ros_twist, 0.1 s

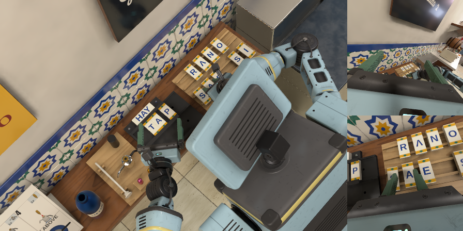R 520 -151 56, 62 -1 -79, -2 -100 0, 42. L 429 153 405, 72 -69 -12, -68 -73 10, 110. Base. Camera -101 394 1887, 33 -18 -93, -72 -69 -12

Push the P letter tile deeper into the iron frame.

right_twist: {linear: {x: -0.008, y: -0.030, z: 0.005}, angular: {x: 0.04, y: -0.14, z: -0.01}}
right_gripper: {position: 0.042}
left_twist: {linear: {x: 0.000, y: 0.000, z: 0.000}, angular: {x: 0.00, y: 0.00, z: 0.00}}
left_gripper: {position: 0.110}
cmd_vel: {linear: {x: 0.000, y: 0.000}, angular: {z: 0.00}}
